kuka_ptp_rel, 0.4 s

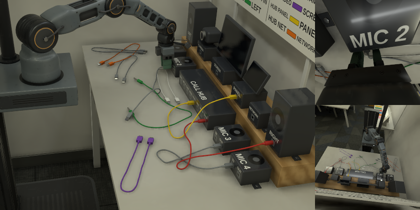R joints -26 73 51 -2 53 28, 620 264 34, 6 -1 -100, -1 -100 1, 25. Torso joints 541. Base. Camera 90 -1450 889, 24 82 -51, 97 -25 4

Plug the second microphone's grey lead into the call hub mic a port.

PTP_REL {A1 -0.09, A2 -3.75, A3 3.23, A4 0.02, A5 0.52, A6 0.06}
SET_base({forward -0.3, left 0.0, turn_left 0.02})
